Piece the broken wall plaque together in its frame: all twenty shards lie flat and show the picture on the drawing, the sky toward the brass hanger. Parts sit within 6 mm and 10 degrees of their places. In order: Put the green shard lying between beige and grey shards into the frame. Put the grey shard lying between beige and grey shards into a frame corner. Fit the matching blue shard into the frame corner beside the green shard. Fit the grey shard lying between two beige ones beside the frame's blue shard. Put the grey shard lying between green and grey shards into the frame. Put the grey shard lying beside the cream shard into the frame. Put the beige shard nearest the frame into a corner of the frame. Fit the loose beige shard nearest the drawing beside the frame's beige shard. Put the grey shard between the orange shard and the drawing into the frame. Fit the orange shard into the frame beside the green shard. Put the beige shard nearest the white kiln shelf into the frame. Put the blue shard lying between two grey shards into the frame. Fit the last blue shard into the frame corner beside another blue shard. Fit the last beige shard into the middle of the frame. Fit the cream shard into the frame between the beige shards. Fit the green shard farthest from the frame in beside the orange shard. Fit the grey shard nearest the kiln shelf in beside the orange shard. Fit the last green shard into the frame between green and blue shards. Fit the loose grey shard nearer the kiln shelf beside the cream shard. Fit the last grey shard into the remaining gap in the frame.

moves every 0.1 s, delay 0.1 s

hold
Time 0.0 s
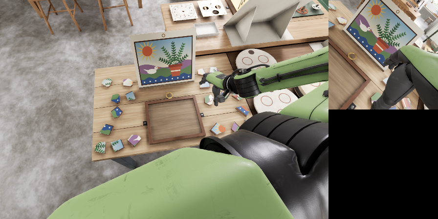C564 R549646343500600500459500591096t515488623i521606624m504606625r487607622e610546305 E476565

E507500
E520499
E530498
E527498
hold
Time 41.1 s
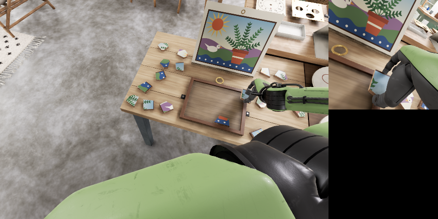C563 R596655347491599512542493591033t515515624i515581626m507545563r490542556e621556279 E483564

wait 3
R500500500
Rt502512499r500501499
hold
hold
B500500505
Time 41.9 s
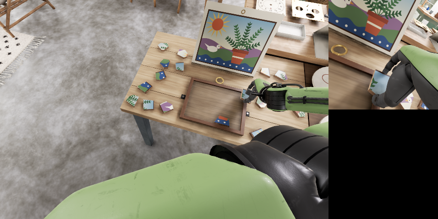C563 R596656347491599512542493591033t516515624i515580626m507545563r490543556e621556279 E483564

B500500514
B500500523
B500500521
hold
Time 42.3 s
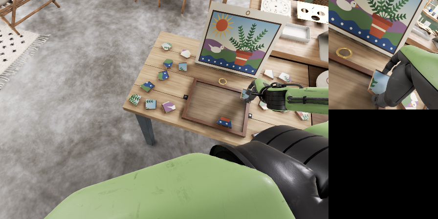C563 R596656347491599512542493591033t516515624i515580626m507545563r490543555e621556279 E483564

hold
hold
hold
hold
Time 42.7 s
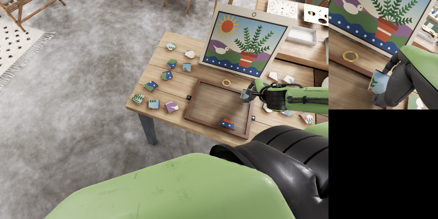C563 R596655347491599512542493591033t516515624i515581626m507545563r490543555e621556279 E483564

hold
R500502498500499500500
R500505495
R500507494501498500500
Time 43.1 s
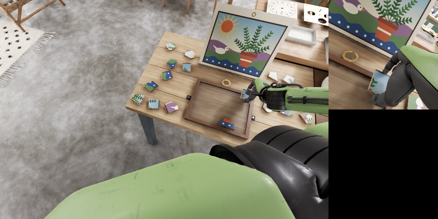C563 R596656347491599511541493591033t516515624i515581626m507545563r490543555e621557278 E483564

R499507495
R499506496
R499504499501499500500
R499504500
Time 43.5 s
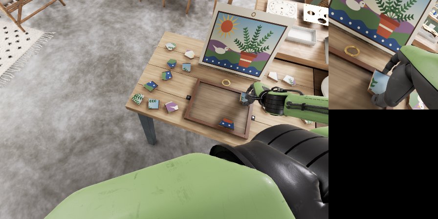C563 R596659345491599512540492591033t516515624i515580626m507545563r490543555e622563272 E483564

R500504500501500500500
R500503500
R500503500501500501500
R500502500
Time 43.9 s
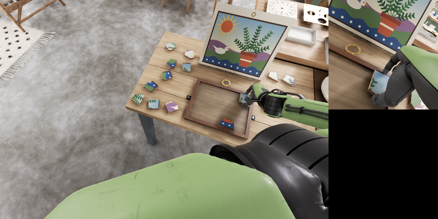C563 R596660345491599513539491592033t516515624i515580626m507545563r490543555e621568267 E483564

R501501500
R501499501t500512499
R502499501
hold
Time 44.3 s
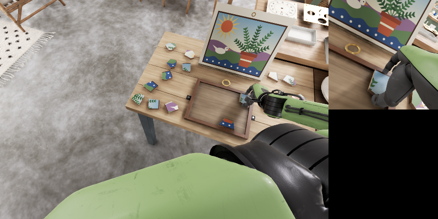C563 R596661345490599514539491592033t516515625i515580626m507545563r490543555e621568267 E483564

hold
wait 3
R499500500
hold
hold
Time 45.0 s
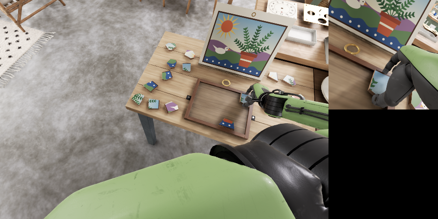C563 R597661345490599514539491592033t515515625i515580626m507545563r490543555e621569267 E483564

hold
R501500500500501498500
R501500500501502498500
R501500500
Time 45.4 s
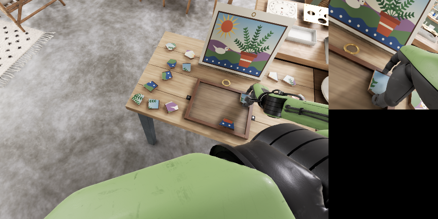C563 R597661345492599514540490591033t515515625i515580626m507545563r490543555e621569267 E483564

R500500500500501499500t500509499i500491499
R500500500t500503500i500497500
Rt500499500i500501500
Rt500498500i500502500
